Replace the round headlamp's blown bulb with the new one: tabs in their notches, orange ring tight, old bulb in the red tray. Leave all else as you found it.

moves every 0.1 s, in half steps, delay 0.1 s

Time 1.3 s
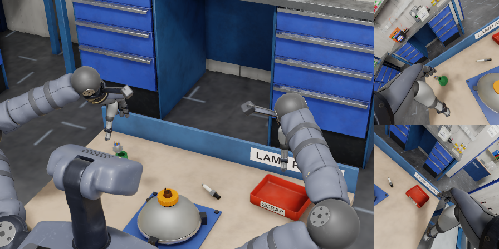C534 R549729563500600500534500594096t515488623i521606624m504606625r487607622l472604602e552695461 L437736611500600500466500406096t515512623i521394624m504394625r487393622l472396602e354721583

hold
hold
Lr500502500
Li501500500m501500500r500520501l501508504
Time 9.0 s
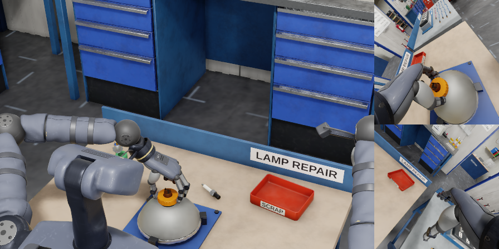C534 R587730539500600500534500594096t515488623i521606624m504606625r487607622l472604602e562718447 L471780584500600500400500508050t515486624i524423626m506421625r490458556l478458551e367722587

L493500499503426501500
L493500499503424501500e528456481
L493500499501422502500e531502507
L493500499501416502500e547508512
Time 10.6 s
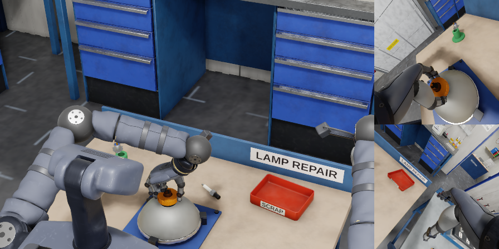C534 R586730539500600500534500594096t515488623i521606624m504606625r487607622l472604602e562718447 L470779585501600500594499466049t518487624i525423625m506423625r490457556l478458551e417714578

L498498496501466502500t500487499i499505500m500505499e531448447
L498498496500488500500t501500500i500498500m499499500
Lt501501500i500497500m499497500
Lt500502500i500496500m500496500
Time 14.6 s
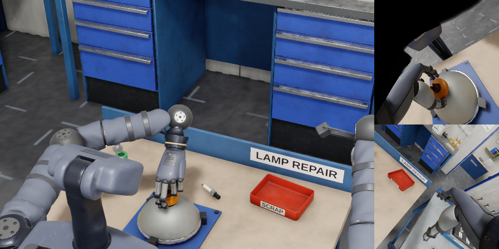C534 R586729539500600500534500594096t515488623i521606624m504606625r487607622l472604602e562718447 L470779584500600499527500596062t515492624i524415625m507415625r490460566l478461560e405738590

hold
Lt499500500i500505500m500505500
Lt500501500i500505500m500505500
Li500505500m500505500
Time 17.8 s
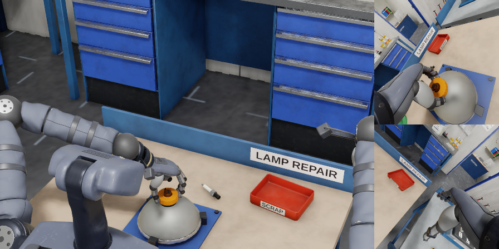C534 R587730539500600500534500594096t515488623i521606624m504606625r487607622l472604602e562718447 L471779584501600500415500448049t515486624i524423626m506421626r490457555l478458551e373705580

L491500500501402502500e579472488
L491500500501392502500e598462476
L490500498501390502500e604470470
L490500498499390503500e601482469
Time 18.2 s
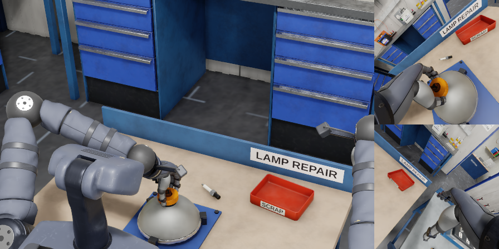C534 R587730539500600500534500594096t515488623i521606624m504606625r487607622l472604602e562718447 L471779585501600500469500405049t516486624i524423626m506421626r490457555l478458551e388701578

L491500496499390503500e596494472
L491500496499390503500e589506476
L493500495499390503500t499458487i497525493e573536498
L495498494499390503500e554578530
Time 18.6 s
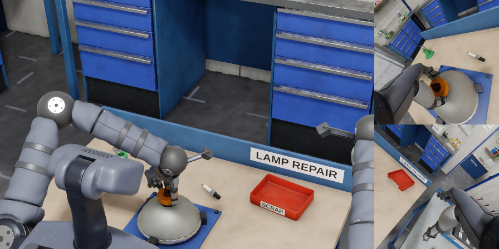C534 R586730539500600500534500594096t515488623i521606624m504606625r487607622l472604602e562718447 L471779585502600500548499412049t517487624i524423626m506422625r490457555l478458551e408700573

L495498494498392501500e539600545
L494498492496404502500e532552515
L495496491497424504500e538464457
L497492490499448503500t499456487i497523494m500522493e539432437
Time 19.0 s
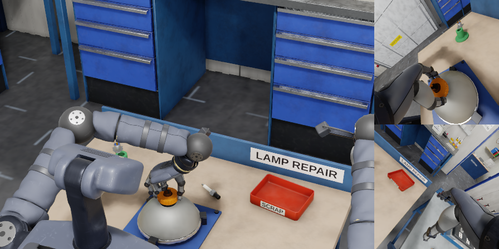C534 R586730540500600500534500594096t515488623i521606624m504606625r487607622l472604602e562718447 L470779585501600500596499472049t516488624i524424625m506423625r490457555l478458551e417714578

L498492492500474500500e521460462
hold
hold
L499496494
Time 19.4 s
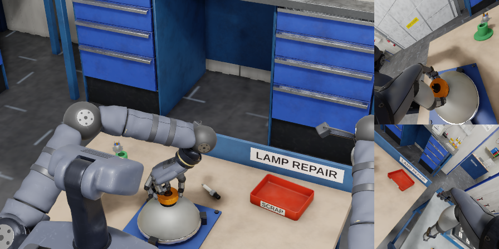C534 R586730539500600500534500594096t515488623i521606624m504606625r487607622l472604602e562718447 L470778585501600501600499496049t515488624i525425625m507423625r490457555l478458551e422705570

hold
hold
L499486494
L499474494t503456487
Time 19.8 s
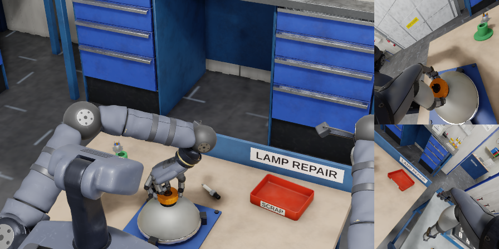C534 R586730539500600500534500594096t515488623i521606624m504606625r487607622l472604602e562718447 L470778585501600501600499496049t514488624i525425625m507423625r490457555l478458551e422705569

L497460495e488496504
L490454503500508500500e478500514
L463468520500526500500t507456487e449498527
L434488534500546500500e428474518
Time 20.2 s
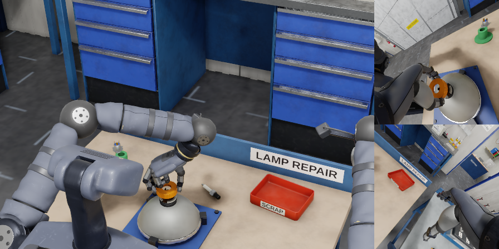C534 R586729538500600500534500594096t515488623i521606624m504606625r487607622l472604602e562718447 L469770584501600500600499493049t511488624i525425625m507422625r490457555l478458551e419704570

L419498540500556500500t508456487m498523492e417448496
L415500540501560502500e407452495
L417508539499562503500e397476507
L419518540499560503500e392494514
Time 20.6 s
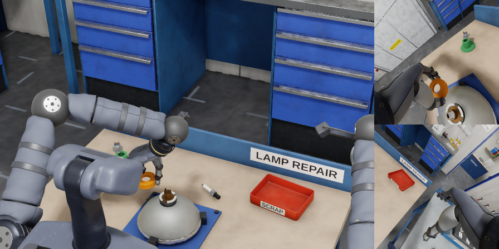C534 R586729539500600500534500594096t515488623i521606624m504606625r487607622l472604602e562718447 L453769593501600500590500456049t514488624i524425625m506423625r490457555l478458551e401696572

L423536538500558500500e392518523
L432556534500558500500e398534524
L448574525500552500500
L460586519500546500500
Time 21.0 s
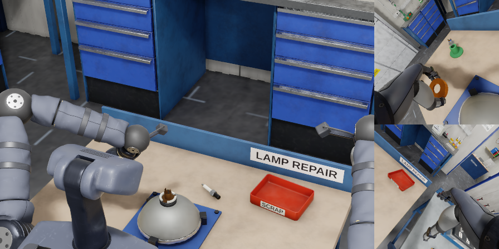C534 R586729539500600500534500594096t515488623i521606624m504606625r487607622l472604602e562718447 L437777601500600499561500421049t514488624i524425625m506423625r490457555l478458551e378699577

L469590514500540500500e449558527
L474588511500534500500e454570529
L482574509500522500500e469568527
L491556505e485558524
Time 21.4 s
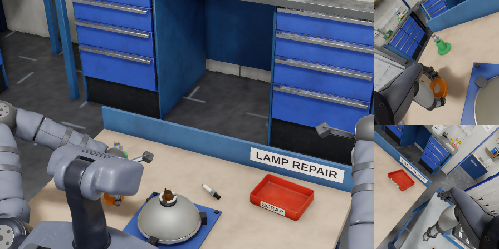C534 R586729539500600500534500594096t515488623i521606624m504606625r487607622l472604602e562718447 L430796604500600499533499406049t514488624i524425625m506423625r490457555l478458551e366712582

L500536500502502499500e497538515
L502522499t504466492i497517496m500517495
L500510500t501488499i499506499m500506499
Lt500501500i500499500m500499500
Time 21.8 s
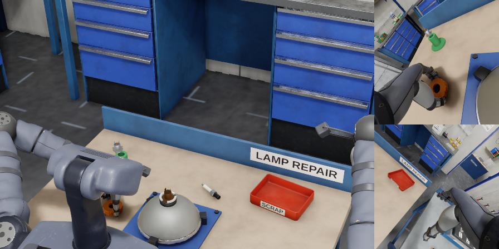C534 R586730539500600500534500594096t515488623i521606624m504606625r487607622l472604602e562718447 L429805605500600499529499404049t514488624i524425625m506423625r490457555l478458551e364721586

Lt499502500i501498500m500498500
Lt500502500i500497500m500497500
Lt500503500i500496500m500496500
Lt501506500i500491500m500491500r500502504l500502504
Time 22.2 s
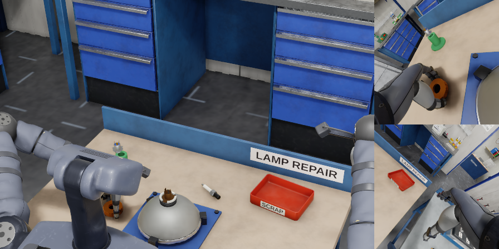C534 R586729539500600500534500594096t515488623i521606624m504606625r487607622l472604602e562718447 L429805605500600499529500404055t514492624i524422625m506420625r490457555l478458551e364721586

Lt501503500i500492500m500493500l500501503
Lt501500500m500497500r500502507l501502506
Lt500498500
Lt500498500r500500502l500500503
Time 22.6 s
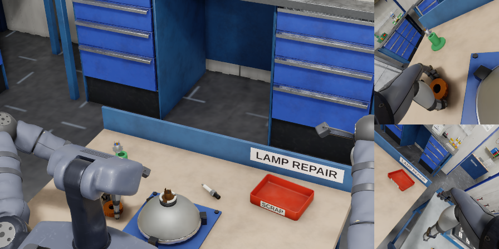C534 R586729539500600500534500594096t515488623i521606624m504606625r487607622l472604602e562718447 L429805605500600499529500404067t515495624i524414625m506413625r490459560l478460554e364721586

Lr500500502l500500502
Lt500499500r500501503l500500502
Ll501501502
Lr500500502
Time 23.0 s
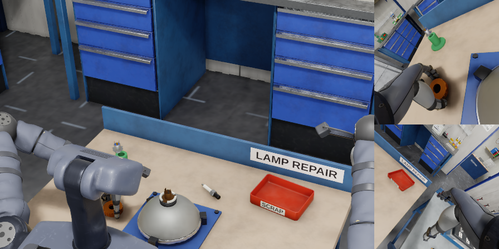C534 R586729539500600500534500594096t515488623i521606624m504606625r487607622l472604602e562718447 L429805605500600499530500404065t515493624i524414625m506414626r490460565l478461559e364721586

L500498500r500500501
L500488500
L502472499
L507448496500506500500
L512424493500516500500e483460477
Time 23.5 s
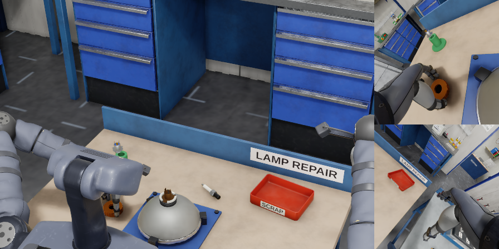C534 R586729539500600500534500594096t515488623i521606624m504606625r487607622l472604602e562718447 L429803605500600499530500404065t515493624i524414625m506414626r490460566l479461559e363720585

L521408489500526500500e481454472
L530402484500534500500t500496500i499503500m500503500e480456470
L541404479500540500500t500494500
L551410476500544500500t500497500i500503500m500503500
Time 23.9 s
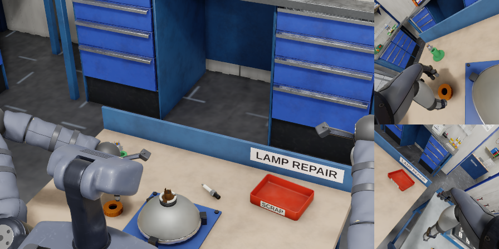C534 R586729539500600500534500594096t515488623i521606624m504606625r487607622l472604602e562718447 L433784603500600500512500401064t515493624i524414625m506414626r490460566l479461559e359711580

L566428470500552500500t500495500i500505500m500505500
L580448463500558500500t500492500i500509500m500509500e520480496
L590470457500562500500t500489500i500512500m501512500e534488505
L593488453500562500500t500497500i500502500m500502499e543500513
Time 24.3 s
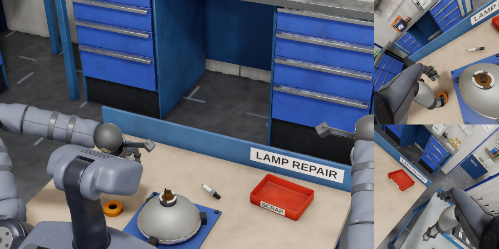C534 R586729539500600500534500594096t515488623i521606624m504606625r487607622l472604602e562718447 L447768596499600500474500403051t515486624i524420625m506420626r490460566l479461559e361705577

L593502453499562498500t500490498i500504499m500505498r500500498l500499498e549510520
L589512458499560498500t500497500i500505500m500505500r500499500l500500501e550518521
L558534472499542498500i500504500m500504500r500500501l500500501e534524521
L524550490499522498500t500499501i500503501m500503501r500500501
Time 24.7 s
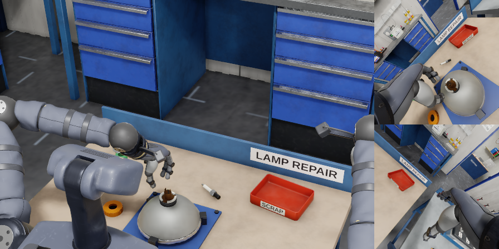C534 R586729539500600500534500594096t515488623i521606624m504606625r487607622l472604602e562718447 L467767586499600500433500425033t515476624i524428625m506428624r490460565l479461559e372706580

L504544498t500499500
L497530499500502500500t500493498i500503499m500503499r500500498l500500498
L499516498t500497500i500504500m500503500r499500500l501500500
Lt500497500i500506500m500505500r500500501
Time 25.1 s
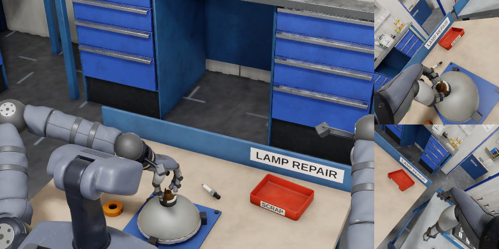C534 R586729539500600500534500594096t515488623i521606624m504606625r487607622l472604602e562718447 L470776584499600500426500433029t515475624i524431626m506431625r490460566l478461560e374710583

L500500500i500504500r500500501l500500501
Lt500497500i500506500m500504500
Li500505500m500505500
Lt500497500i500505500
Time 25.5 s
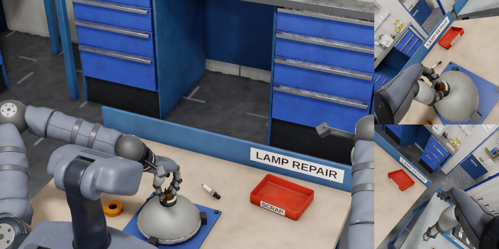C534 R586729539500600500534500594096t515488623i521606624m504606625r487607622l472604602e562718447 L470776584499600500426500433020t515472624i524437625m506436625r490460566l478461560e374711584

Lt500497500i500501499m500505500
Lt500498499i500503499m500501499
Lt501490497i499506498m500504498r500500498l501500498
Lt501483494i498510497m500507496r500500497
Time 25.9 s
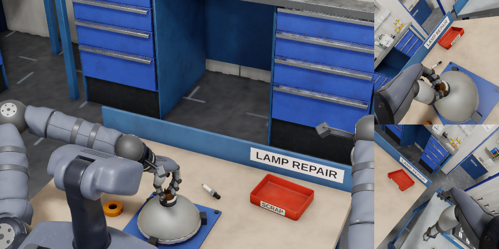C534 R586729539500600500534500594096t515488623i521606624m504606625r487607622l472604602e562718447 L470776584499600500426500433016t515470624i524439625m506440625r490460566l478461560e374711584

Lt501486496i498508498m500506497l501499497
Lm500507497r500500497
Lt501487496i499508497r500500497l501500497
Lt501486496r500500497l500500498
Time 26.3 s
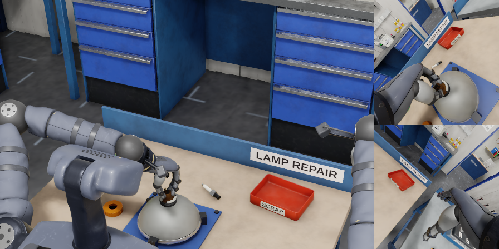C534 R586729539500600500534500594096t515488623i521606624m504606625r487607622l472604602e562718447 L470776584499600500426500433013t515469624i524440626m507440625r490460563l479460557e374711584

Lm499507497r500500497l500500498
Lr500500497l500500498
L500498500t501485495i498508497m499508497l500499498
L500488500t502484495i498509497r500499497l500499498
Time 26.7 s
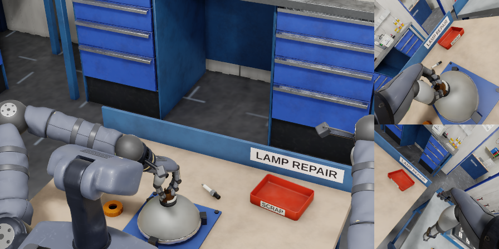C534 R586729539500600500534500594096t515488623i521606624m504606625r487607622l472604602e562718447 L470776584499600500426500433013t515468624i524441625m506440625r490460559l479460554e374711584

L500472500l500499498
L500452500t502483495
L503440501r500499499l500499499
L520446508499494494500e508478489
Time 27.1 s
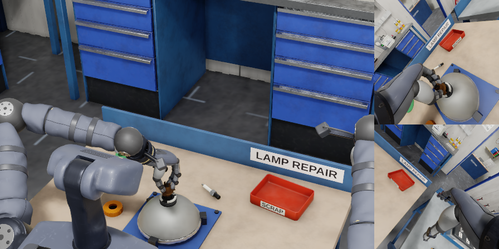C534 R586729539500600500534500594096t515488623i521606624m504606625r487607622l472604602e562718447 L470769584499600500426500433013t515468624i524441625m506440625r490459557l478459552e373709582

L544460515500488487500t502482494i498510497m500509496r499498499l500499499e526482493
L571480524499480480500
L590494529497474472500
L598502532495472469500t502481493
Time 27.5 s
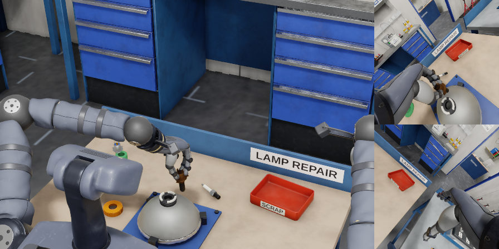C534 R586729539500600500534500594096t515488623i521606624m504606625r487607622l472604602e562718447 L482762588511599500435507425013t515468624i524441625m506440625r490457556l478458551e379706581

L601502533495472469500
L601500533495472469500e580518501
L601500533492472468500e579522499
L601502533490472469500e579534499
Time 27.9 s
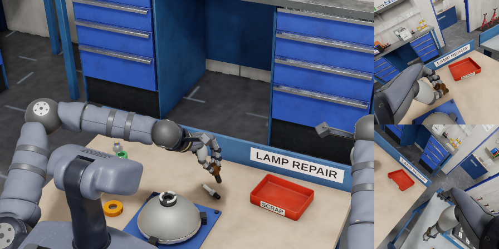C534 R586729539500600500534500594096t515488623i521606624m504606625r487607622l472604602e562718447 L505761595533594500454516412013t515468624i524441626m506440625r490457556l478458551e396710583

L601502533489474467500e581538496
L601506533488474468500e579546492
L598514532485474467500e580574497
L593534530482474466500e574608499
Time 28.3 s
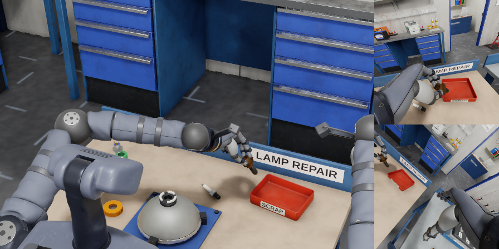C534 R586729539500600500534500594096t515488623i521606624m504606625r487607622l472604602e562718447 L528762602554584500476515404013t515468624i524441626m506440625r490457556l478458551e413718582

L583556529481474465500e570622495
L562572524483478468500e553604490
L541574514486482473500
L524558508490488481500
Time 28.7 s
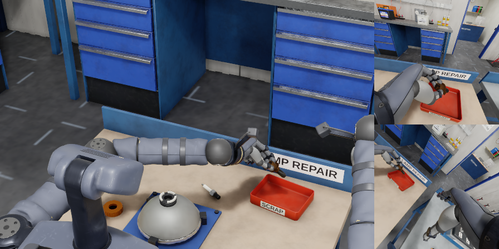C534 R586730539500600500534500594096t515488623i521606624m504606625r487607622l472604602e562718447 L545774608571570500495504400013t515468624i524441626m506440625r490457556l478458551e428740580

L512538505493494488500
L504518503
L500506500499498498500
L499500498
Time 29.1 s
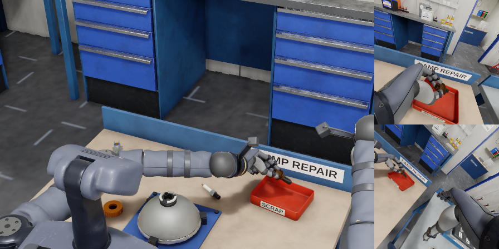C534 R586729539500600500534500594096t515488623i521606624m504606625r487607622l472604602e562718447 L548781608577564500499500400013t515468624i524441626m506440625r490457556l478458551e430749579

hold
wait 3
L498498501
Lt503482494i497511496
hold
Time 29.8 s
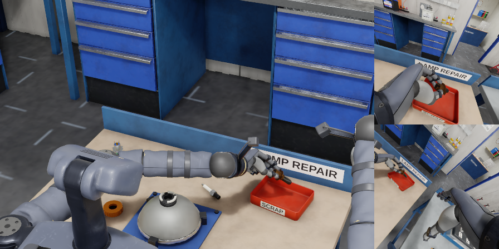C534 R586729539500600500534500594096t515488623i521606624m504606625r487607622l472604602e562718447 L548781608577564500500500400013t515468624i524441626m506440625r490457556l478458551e430749579

L498500501
hold
L500504500
L500514500
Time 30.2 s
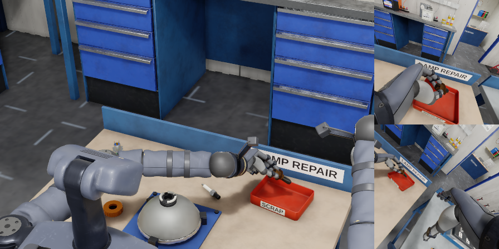C534 R586729539500600500534500594096t515488623i521606624m504606625r487607622l472604602e562718447 L547781608577564500500500400013t516468624i523441626m506440625r490457556l478458551e430749579

L500530500
L500546500
L499554498e498546496
L499548498
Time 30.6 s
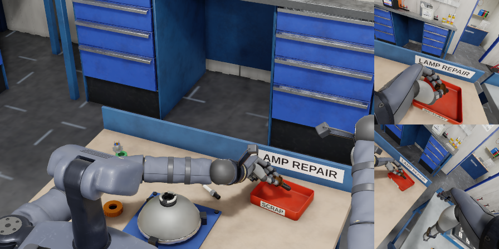C534 R586729539500600500534500594096t515488623i521606624m504606625r487607622l472604602e562718447 L548788608577564500500500400013t516468624i523441626m506440625r490457556l478458551e430753579

L498536501
L500524500
L500516500t501490497i499506498m500505498
Lt500499500i500501500m500501500
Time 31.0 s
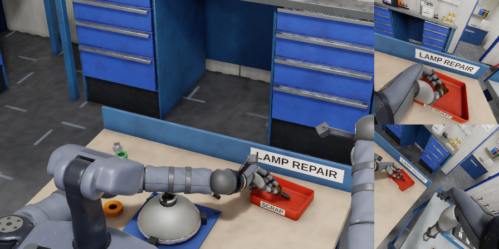C534 R586729539500600500534500594096t515488623i521606624m504606625r487607622l472604602e562718447 L548796608577564500500500400013t516468624i523441626m506440625r490457556l478458551e431760578

Lt500501500i500498500m500498500
Lt500502500i500497500m500497500
Lt500503500i500496500m500496500
Lt500508500i500490500m500491500r500501502l500501501
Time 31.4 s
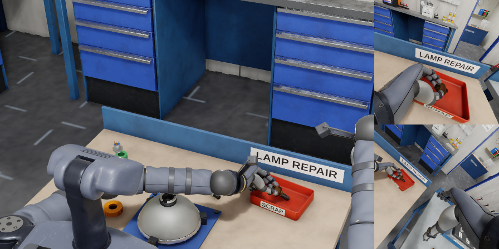C534 R586729539500600500534500594096t515488623i521606624m504606625r487607622l472604602e562718447 L548796608577564500500500400018t516471624i524438626m506438625r490457556l478458551e431760578

Lt500510500i500489500m500489500r501503503l501503503
Lt500507500r500502506l500501504
Lm500496500r500501504l501502504
Lr500500503l501501506
